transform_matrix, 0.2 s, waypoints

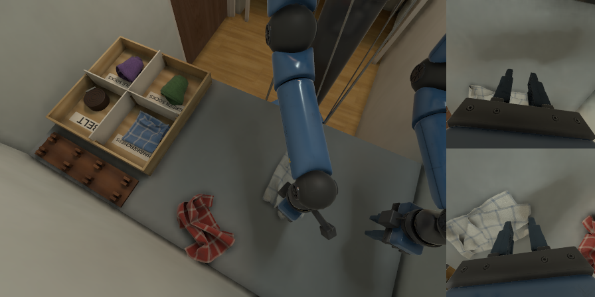R 512 100 80, 0 0 -100, 97 -26 0, 31. L 461 308 115, 0 -9 -100, 100 0 0, 31. Base. Camera 664 9 731, -30 -22 -93, -50 86 -4
right matrix: 0.261 0.965 0.000 0.512 0.965 -0.261 0.002 0.100 0.002 0.000 -1.000 0.080; gripper: 0.031
left matrix: -0.004 1.000 -0.003 0.461 0.996 0.004 -0.088 0.308 -0.088 -0.003 -0.996 0.115; gripper: 0.031
base: 0.000 0.000 0.000

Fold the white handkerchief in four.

right matrix: 0.261 0.965 0.001 0.512 0.965 -0.261 0.003 0.101 0.003 0.000 -1.000 0.062
left matrix: -0.004 1.000 -0.002 0.461 0.996 0.004 -0.088 0.308 -0.088 -0.002 -0.996 0.097
